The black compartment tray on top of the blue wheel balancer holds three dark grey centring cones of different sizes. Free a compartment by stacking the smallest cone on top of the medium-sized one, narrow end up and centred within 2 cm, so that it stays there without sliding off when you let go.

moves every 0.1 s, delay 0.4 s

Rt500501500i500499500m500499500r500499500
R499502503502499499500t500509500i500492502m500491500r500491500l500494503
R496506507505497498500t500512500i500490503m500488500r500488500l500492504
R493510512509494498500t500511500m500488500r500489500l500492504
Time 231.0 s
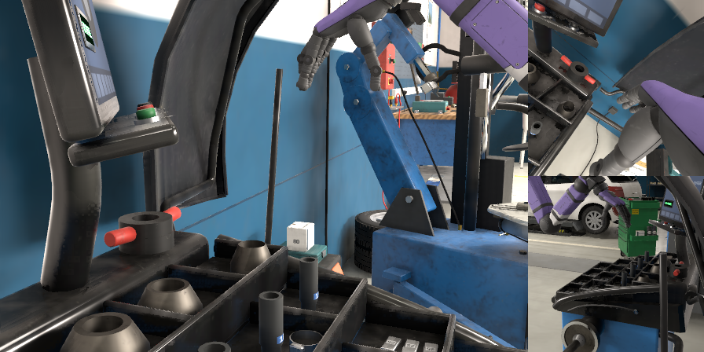C510 R530500464500600500408500540093t515490622i521603619m504605623r487605619l472601598e602509421

R491513516513491497500t500511500i500491502m500488500r500490500l501494503
R489515517514490496500t500511500i500490501m500488500r500489500l501493503
R488516516514489496500t500510500i500489501m500488500r500489500l501491503
R487516513514488496500t500507500i500486500m500488500r500489500l500490503
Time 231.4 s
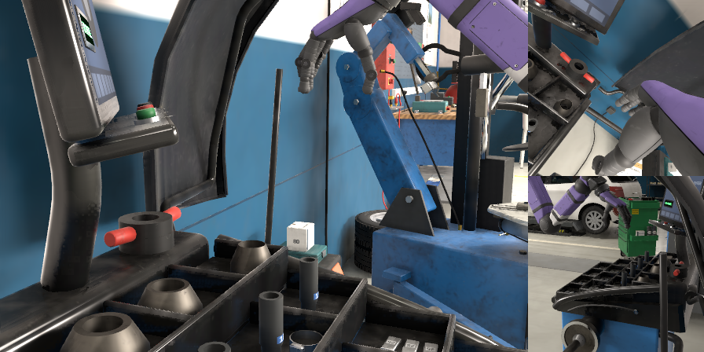C510 R528503467502600508406499535078t515501622i521594622m504594623r488594620l472594602e602509421

R487517511514488497500t500505500i500488500m500495500r500490500l500489503
R486517510513487498500t500505500i500496500m500494500r500495500l500494501
R486517508512486498500t500506500i500497500r500496500l500495501
R485517505512486498500t500502500i500499500m500499500
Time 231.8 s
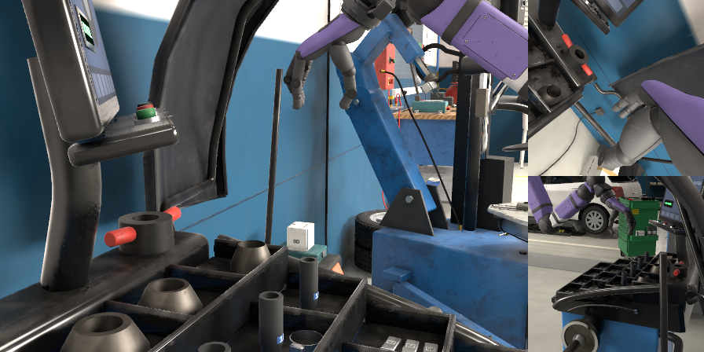C510 R523509475506596529402500519053t515513622i521581623m504579623r488581620l473584606e603509422

R485518503511485498500t501509498i500490499m500496499
R485519500510485498500t500500499i500499500m500499500l500499500
R485519498510484499500t500508499i500497500m500497500
R485521494509484499500t499500500i500504500m500501500
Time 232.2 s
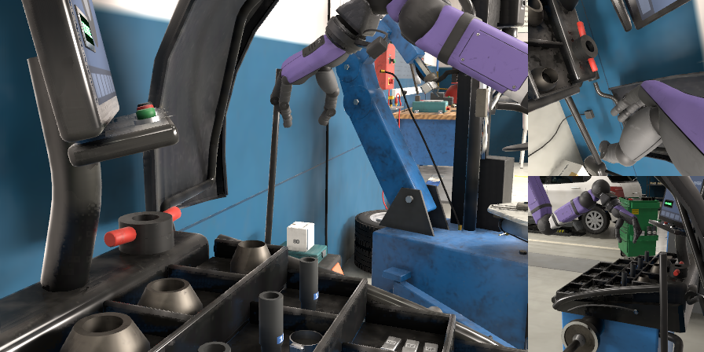C510 R517517480502588547400503499041t515519622i521574623m504574623r488574620l472577607e605510421

R485521493508484500500t500500501i500502500
R485521491507483501500
R487522489507482501500
R488522485506482501500
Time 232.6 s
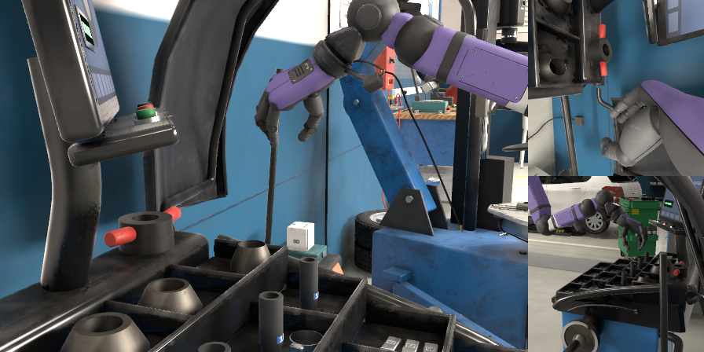C510 R510525480492580560403508476032t515524621i521571623m504572623r488574620l472575607e606511421

R489522483505483501500
R490522481505482502500
R491522478504482503500
R493522475502482504500
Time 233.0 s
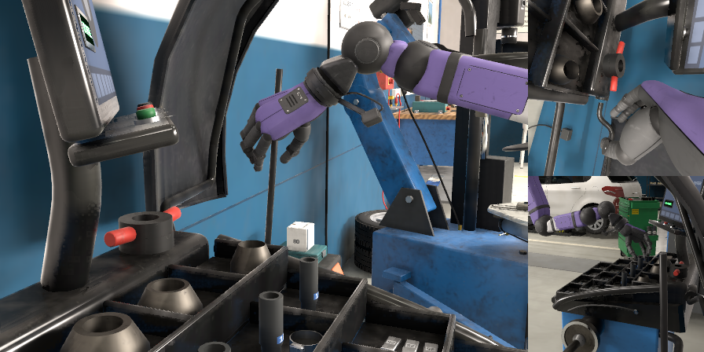C510 R503534475475573564412511453036t515522622i521573623m504573623r488574620l472576607e608511421

R494521473501482504500
R497520471501482504500
R499518469500482505500
R500515473499485505500
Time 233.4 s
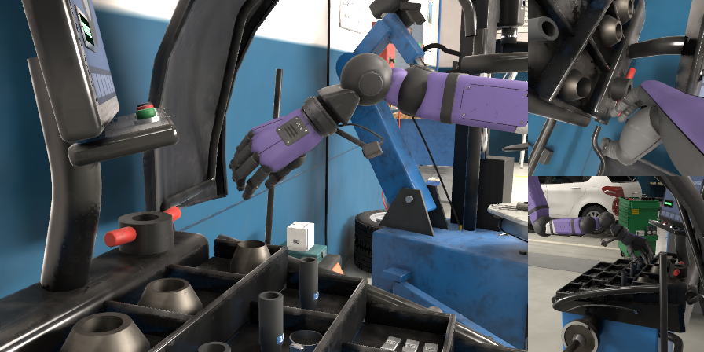C510 R498543465456568559427512432036t515522622i521573623m504573623r488574620l472576607e609512420

R501510481499490503500
R501506489499494502500
hold
hold
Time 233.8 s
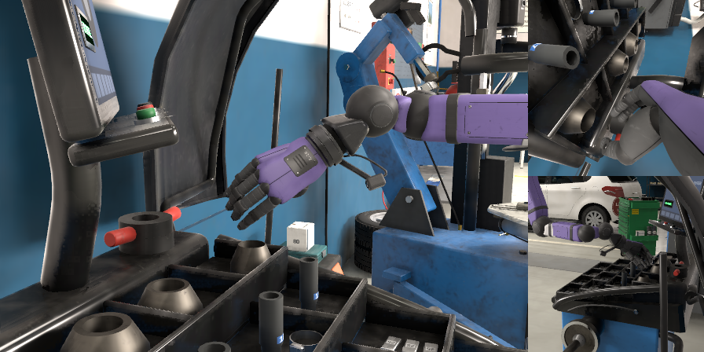C510 R497551452438564546446508416036t515522622i521573623m504573623r488574620l472576607e611513420

hold
R500501500500500499500t500502500r500498500l500498500
R498503501499500497500t500506500i500496500m500496500r500494500l500491500
R495505502497500495500r500494500
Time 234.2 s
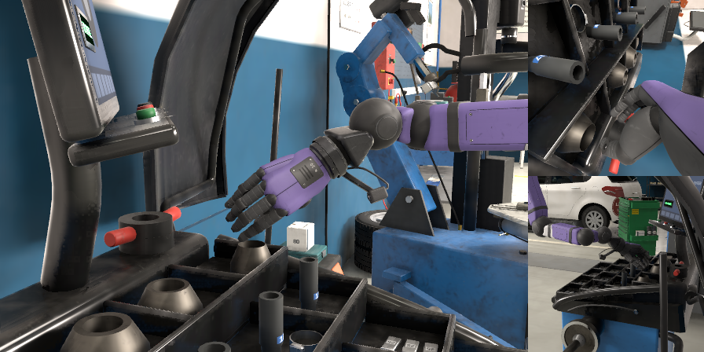C510 R497552449435563542451507413036t515522622i521573623m504573623r488574620l472576607e611513420

R492508504494500491500t500505500i500496500m500496500r500494500l500492500
R491512504492500488500t500505500i500496500m500496500r500493500l500494500
R491514504491500486500t500504500i500496500m500496500r500494500
R494516503491500485500t500505500i500496500m500496500r500493500l500496500
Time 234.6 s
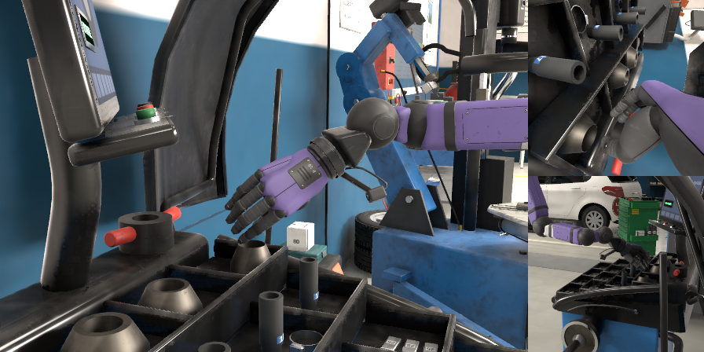C510 R496554450437566541451507413029t515526622i521570623m504570623r488569620l472568608e608511422

R496514502493500487500t500505500i500496500m500496500r500493500
R497511501494500490500t500505500i500496500m500496501r500494500l500497500
R499509500495500493500t499500499i500495499m500496500r500493499l500497500
R499505501497500496500i500495499m500495500
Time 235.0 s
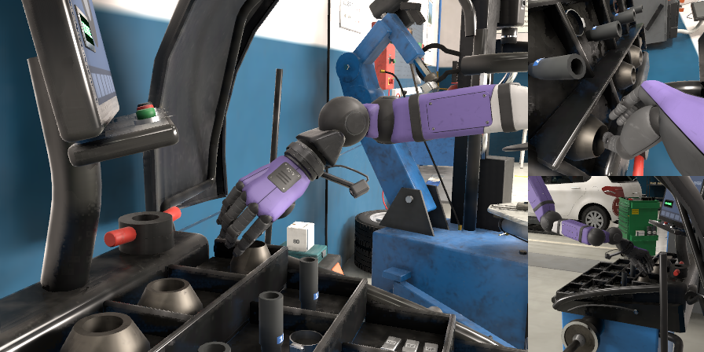C510 R493561451452582531452505412019t515531622i521565623m504566623r488561620l472562608e596503431

R500503500m500494500l500497500
R500502500500500499500t500499500i500503501m500495500l500497500
R501501500m500495500l500497500
Rm500494500l501496499
